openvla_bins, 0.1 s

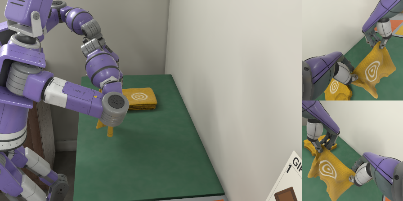R -176 -49 1473, -19 84 51, 90 -5 42, 3, tips 15 41 123, 20 58 126, 4 58 126, -13 51 122. L -203 -120 1591, -18 88 45, -98 -21 2, 1, tips 20 -40 124, 21 -59 126, 4 -55 125, -13 -49 122. Base. Camera 985, 4 -87 -50

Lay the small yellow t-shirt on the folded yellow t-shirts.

128 128 128 128 128 128 0 128 128 128 128 128 128 128 128 128 128 128 128 128 128 128 128 128 128 0 128 128 128 128 128 128 128 128 128 128 128 128 130 141 128
